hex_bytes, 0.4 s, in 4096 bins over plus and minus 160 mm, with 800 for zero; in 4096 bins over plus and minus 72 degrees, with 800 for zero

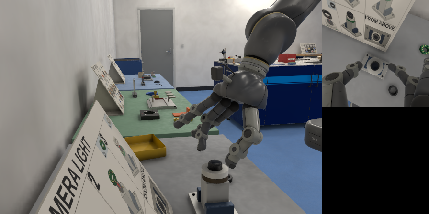R 116 225 543, -44 87 -23, -48 0 88, 71, tips 0 -48 176, 30 125 157, 0 46 178, -30 122 159. Base. Camera 376, -1 23 97, 100 2 0

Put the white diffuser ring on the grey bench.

74E7FE942800800800879800800800800800800800800800800800800800800800
